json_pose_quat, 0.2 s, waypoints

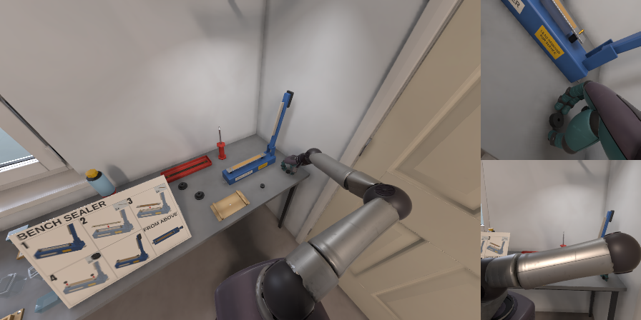R 583 -349 758, 7 -16 -98, 92 38 0, 35, tips 15 22 124, 24 72 125, 6 72 125, -10 40 66, -22 39 60. Base. Camera 22 127 1461, 71 -22 -67, -29 -96 0
{"arm": {"position": [0.583, -0.349, 0.758], "rotation": [0.073, 0.553, 0.828, -0.049], "gripper": 0.035, "thumb": [0.015, 0.022, 0.124], "index": [0.024, 0.072, 0.125], "middle": [0.006, 0.072, 0.125], "ring": [-0.010, 0.040, 0.066], "little": [-0.022, 0.039, 0.060]}, "base": [0.000, 0.000, 0.000]}

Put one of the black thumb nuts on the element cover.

{"arm": {"gripper": 0.025, "thumb": [0.015, 0.028, 0.124], "index": [0.024, 0.067, 0.125], "middle": [0.006, 0.067, 0.125], "ring": [-0.010, 0.041, 0.066], "little": [-0.021, 0.039, 0.060]}}
